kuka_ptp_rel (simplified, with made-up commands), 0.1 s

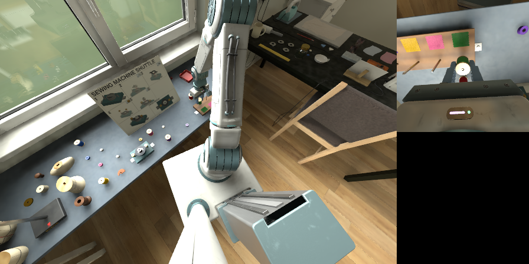R joints 26 38 13 120 -21 24 -14, 478 -114 72, 1 0 -100, -29 96 0, 30. Torso joints 535. Base. Camera -20 124 764, 39 -18 -91, -42 -91 0

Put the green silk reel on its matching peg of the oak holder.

PTP_REL {A1 -0.35, A2 0.63, A3 -0.39, A4 -0.06, A5 -0.21, A6 -0.63, A7 0.24}
GRIP(19.2)
